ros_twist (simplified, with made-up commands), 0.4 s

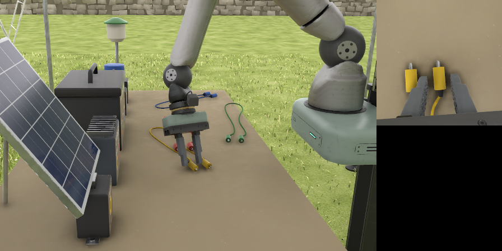R 444 80 801, -14 40 -91, 94 33 0, 30. Base. Camera 560 1111 1230, -10 -95 -31, -100 10 2

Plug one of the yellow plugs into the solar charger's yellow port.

twist: {linear: {x: 0.000, y: 0.003, z: -0.009}, angular: {x: 0.01, y: 0.00, z: 0.00}}
gripper: {position: 0.030}
cmd_vel: {linear: {x: 0.000, y: 0.000}, angular: {z: 0.000}}
